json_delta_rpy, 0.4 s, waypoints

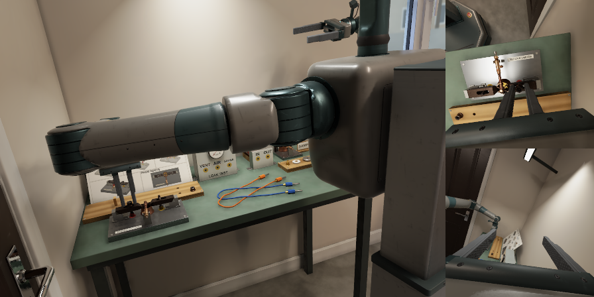R 550 -245 562, 34 94 -7, 91 -30 28, 128. L 574 525 81, 0 0 -100, 17 99 0, 27. Base. Camera -408 618 546, 85 -41 -32, -46 -88 -10

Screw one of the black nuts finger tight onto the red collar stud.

{"right": {"position": {"x": 0.0, "y": -0.3, "z": -0.1}}, "left": {"position": {"x": -0.2, "y": -0.4, "z": -0.4}, "rotation": {"roll": 0.1, "pitch": 0.1, "yaw": 49.7}}}
